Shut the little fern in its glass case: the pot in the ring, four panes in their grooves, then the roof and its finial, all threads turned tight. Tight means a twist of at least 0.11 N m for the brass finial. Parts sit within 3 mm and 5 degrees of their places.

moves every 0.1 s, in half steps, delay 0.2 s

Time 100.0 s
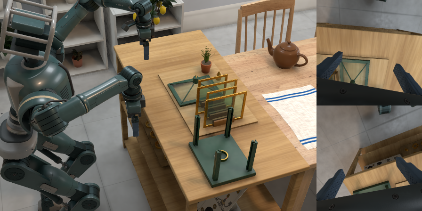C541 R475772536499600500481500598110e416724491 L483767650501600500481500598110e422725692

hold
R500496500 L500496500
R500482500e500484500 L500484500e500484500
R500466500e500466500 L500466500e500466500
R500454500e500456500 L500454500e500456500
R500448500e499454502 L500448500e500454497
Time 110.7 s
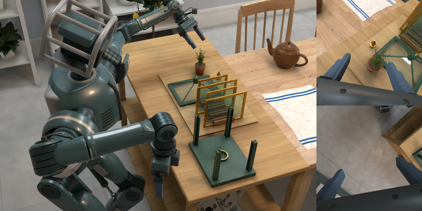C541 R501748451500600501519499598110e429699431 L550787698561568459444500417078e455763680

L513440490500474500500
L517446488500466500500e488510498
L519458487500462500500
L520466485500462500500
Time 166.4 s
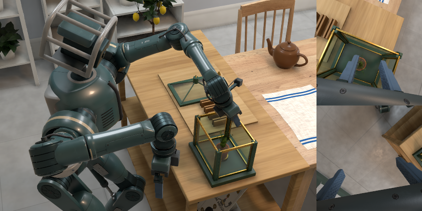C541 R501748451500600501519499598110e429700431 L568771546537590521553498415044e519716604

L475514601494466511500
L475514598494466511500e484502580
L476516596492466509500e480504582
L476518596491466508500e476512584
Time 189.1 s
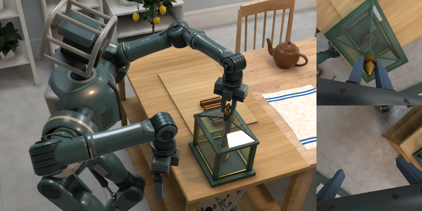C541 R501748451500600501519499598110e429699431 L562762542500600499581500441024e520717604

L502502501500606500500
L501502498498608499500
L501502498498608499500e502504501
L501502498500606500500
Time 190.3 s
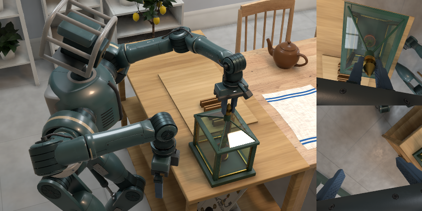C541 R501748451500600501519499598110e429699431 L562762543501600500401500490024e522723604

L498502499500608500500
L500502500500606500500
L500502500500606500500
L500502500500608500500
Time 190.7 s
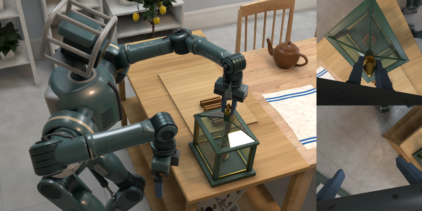C541 R501748451500600501519499598110e429699431 L562762542501600500425501566024e522725604

L500502500500608500500
L500502500500606500500
L499502502500604500500
L499502502500594500500e500498503
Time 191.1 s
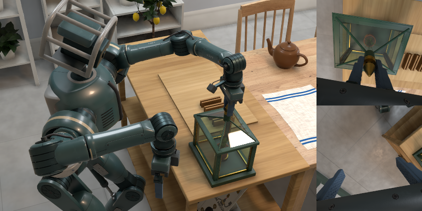C541 R501748450500600501519499598110e429699431 L563762542501600499486501599024e523726604

L499502502500576500500
L500502500500544500500
hold
L500502500500502500500
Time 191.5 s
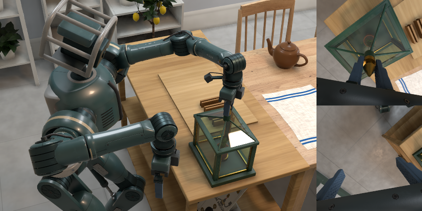C541 R501748450500600501519499598110e429699431 L562762542501600499552500585024e523727604

hold
L500500500
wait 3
L500500500500478500510
L500502500500452500508
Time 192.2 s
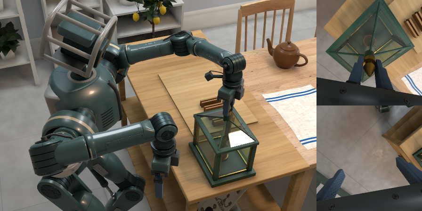C541 R501748451500600501519499598110e429699431 L562762542500600499558500581024e523727604

L500502500500424500500
L500500500500402500500
L500500500500392500500
L500500500500390500500
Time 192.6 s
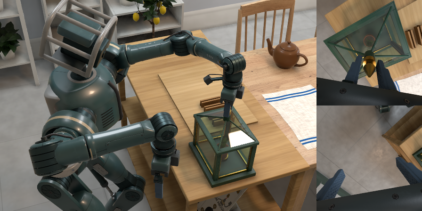C541 R501748451500600501519499598110e429699431 L562762542500600499518500598032e523726604

L500500500500390500500
L500500500500390500500
L500500500500390500500
L500500500500390500500
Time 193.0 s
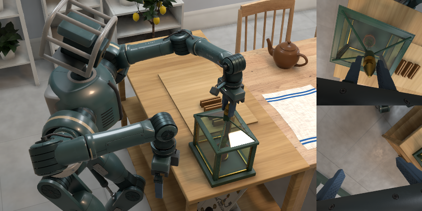C541 R501748451500600501519499598110e429699431 L562762542500600500448500585032e523726604

L500500500500390500500
L500500500500390500500e495488503
L500500500500390500500
L500500500500390500500
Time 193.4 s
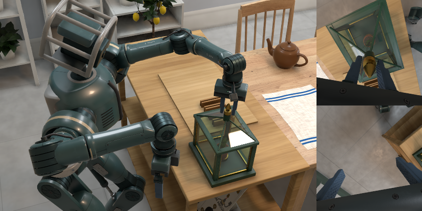C541 R501748451500600501519499598110e429699431 L562762542500600500402500519032e522725604

L500500500500390500500
L502500501500390500500
L500500500500390500500
L500500500500390500500
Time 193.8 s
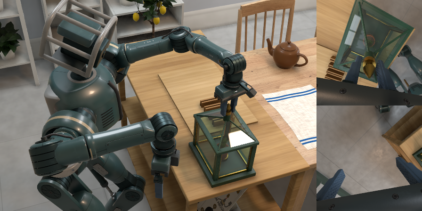C541 R501748451500600501519499598110e429699431 L562762542500600500420500440032e522722604

L500500500500390500500
L499500502500390500500
L499500502500390500500e494482501
L500500500500390500500
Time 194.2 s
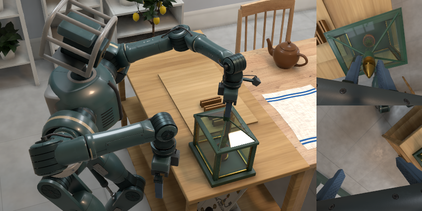C541 R501748451500600501519499598110e429699431 L562762542500600499491499400032e521721604

L500500500500390500500
L501500498500392500500
L500500500502392501500
L500500500502392501500
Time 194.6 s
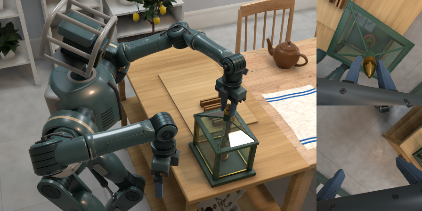C541 R501748451500600501519499598110e429699431 L562762543500600499568499427032e520718604

L500500500500404500500
L500498500500424500468
L500500500500466500500
L500500500500510500500
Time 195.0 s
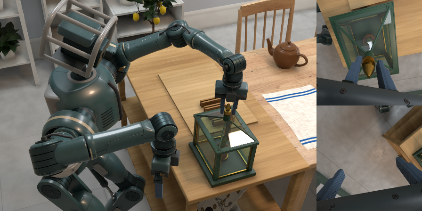C541 R501748450500600501519499598110e429699431 L562762542500600500600500496032e519715604

L500500500500556500500
L500500500500590500500
L500500500500602500500
L500500500500604500500
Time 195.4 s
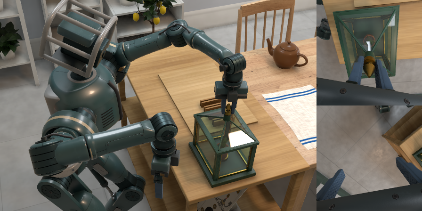C541 R501748451500600501519499598110e429699431 L562762543500600500599500484024e519716604

L500500500500606500500
L500500500500606500500
L500500500500604500500
L500500500500604500500
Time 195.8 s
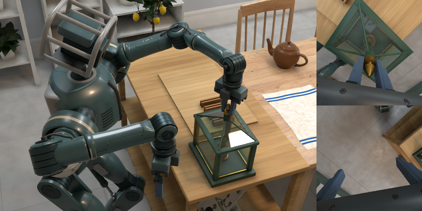C541 R501748451500600501519499598110e429699431 L562762543500600500558500418024e520719604

L500502500500606500500
L500502500500606500500
L500502500500604500500e500504503
L500502500500604500500
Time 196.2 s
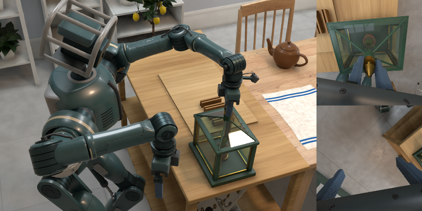C541 R501748451500600501519499598110e429699431 L562762542500600500482500402024e521721604

L500502500500606500500
L500502500500606500500
L500502500500604500500
L500502500500604500500
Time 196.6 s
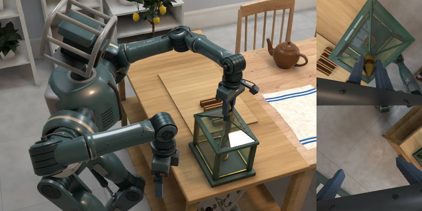C541 R501748451500600501519499598110e429699431 L562762542500600500423500436024e522722604

L500502500500606500500
L500502500500606500500
L500502500500604500500
L500502500500604500500
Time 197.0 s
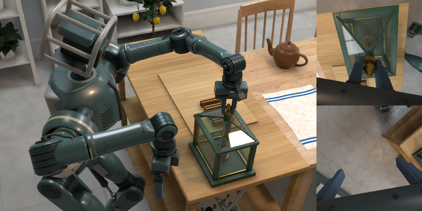C541 R501748451500600501519499598110e429699431 L562762542500600499402501520024e522725604

L500502500500606500500
L500502500500606500500
L500502500500604500500
L500502500500604500500
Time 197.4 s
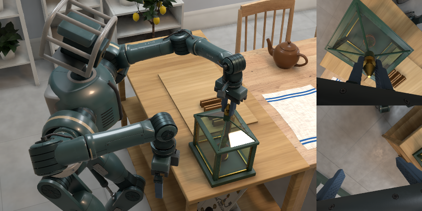C541 R501748450500600501519499598110e429699431 L562762542500600499446501584024e523726604

L500502500500604500500
L500502500500604500500
L500502500500592500500
L500502500500574500500
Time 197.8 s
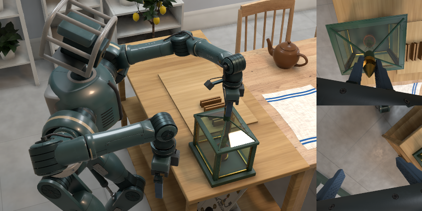C541 R501748451500600501519499598110e429699431 L562762543500600499522501598024e523728604

L500502500500544500500
hold
L500502500500502500500
hold
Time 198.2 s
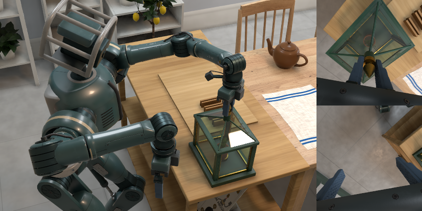C541 R501748451500600501519499598110e429699431 L562762543500600499562500578024e523728604

L500502500500496500510
L500502500500478500508e499492502
L500500500500454500500
L500498500500426500500
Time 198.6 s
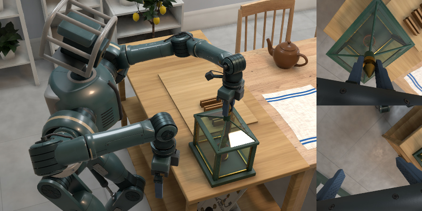C541 R501748451500600501519499598110e429699431 L562763543500600500557500582032e523728604

L500500500500408500500
L500500500500400500500
L500500500500398500500
L500500500500398500500
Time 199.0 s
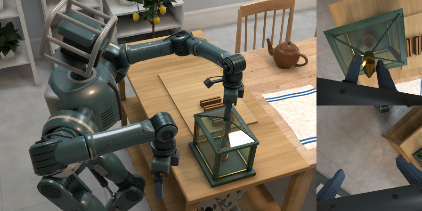C541 R501748451500600501519499598110e429699431 L562763543500600500497500600032e523727604

L500500500500400500500
L500500500500400500500
L500498500500398500500
L500498500500398500500
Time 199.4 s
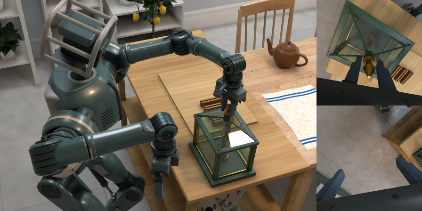C541 R501748451500600501519499598110e429699431 L562763543500600500428500570032e523726604

L500500500500398500500
L500502500500398500500e496488502
L500500500500398500500
L500498500500398500500
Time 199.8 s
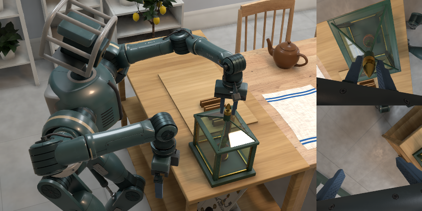C541 R501748451500600501519499598110e429699431 L562763543500600499400500500032e522724604

L500500500500400500500
L500502500500400500500
L500500500500398500500
L500500500500398500500
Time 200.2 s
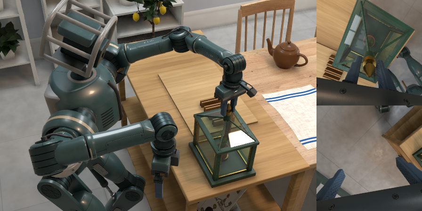C541 R501748451500600501519499598110e429699431 L562763543500600499428500430032e522722605

L500500500500398500500
L500500500500398500500
L500500500500398500500
L500500500500400500500e495486496
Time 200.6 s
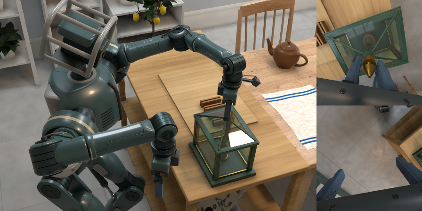C541 R501748451500600501519499598110e429699431 L562763543500600499488499401032e521721605

L500500500500402500500
L500500500500412500500
L500500500500428500468
L500498500500468500500
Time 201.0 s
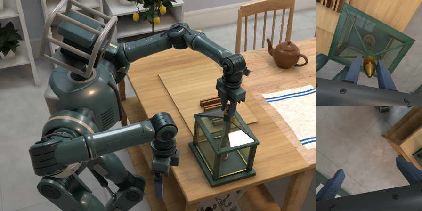C541 R501748450500600501519499598110e429699431 L562763543501600499565499424032e520718604

L500500500500512500500
L500500500500556500500
L500500500500590500500
L500500500500602500500
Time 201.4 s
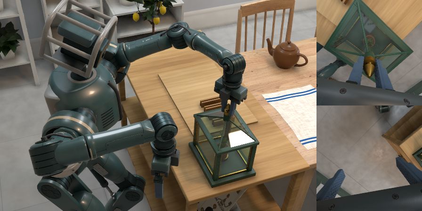C541 R501748451500600501519499598110e429699431 L562763543501600499562499421024e520719604

L500500500500604500500
L500500500500604500500
L500500500500604500500
L500500500500604500500
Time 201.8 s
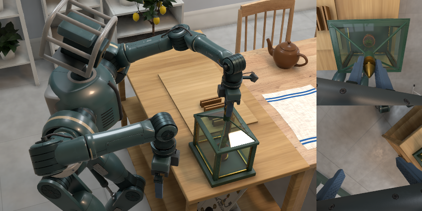C541 R501748451500600501519499598110e429699431 L562763543500600499488499401024e521721605

L500500500500604500500
L500500500500604500500
L500500500500604500500e500500500
L500500500500604500500
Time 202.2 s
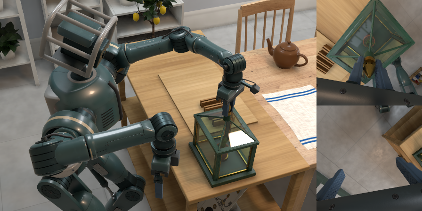C541 R501748450500600501519499598110e429699431 L562763542500600499421500439024e522723604

L500500500500604500500
L500500500500604500500
L500500500500604500500
L500500500500604500500
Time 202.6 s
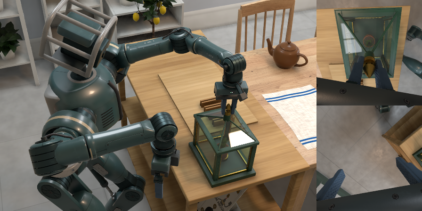C541 R501748451500600501519499598110e429699431 L562763542500600499400500503024e522724604

L500500500500604500500
L500500500500604500500
L500500500500604500500
L500500500500604500500
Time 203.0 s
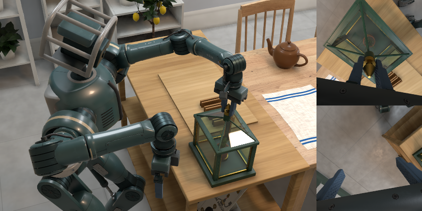C541 R501748451500600501519499598110e429699431 L562763543500600500432500573024e523725604

L500500500498604499500
L500500500500604500500
L500500500500600500500
L500500500500590500500
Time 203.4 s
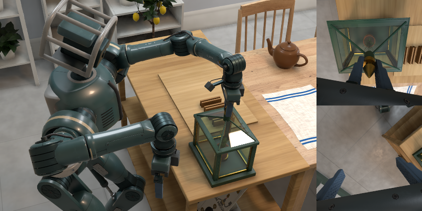C541 R501748451500600501519499598110e429699431 L562763543500600500513500599024e523727604

L500500500500574500500
L500500500500544500500
hold
hold
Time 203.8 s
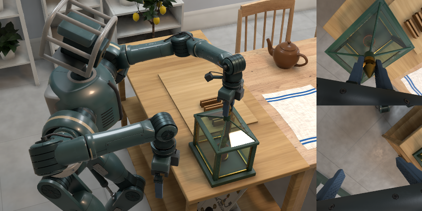C541 R501748451500600501519499598110e429699431 L562763543500600500560500580024e523728604

hold
L500500500500478500510
L500500500500452500508
L500500500500426500500
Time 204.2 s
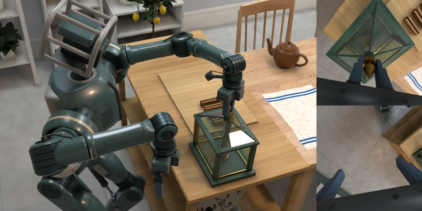C541 R501748451500600501519499598110e429699431 L562763543500600500561500579024e523728604

L500500500500408500500
L500500500500402500500e497488500
L500500500500400500500
L500500500500398500500
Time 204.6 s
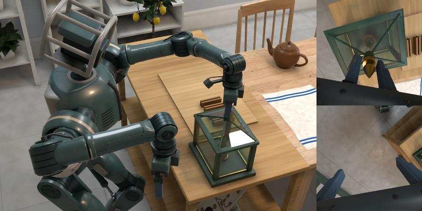C541 R501748451500600501519499598110e429699431 L562763543500600500497500600032e523727604

L500500500500398500500
L500500500500398500500
L500500500500398500500
L500500500500398500500
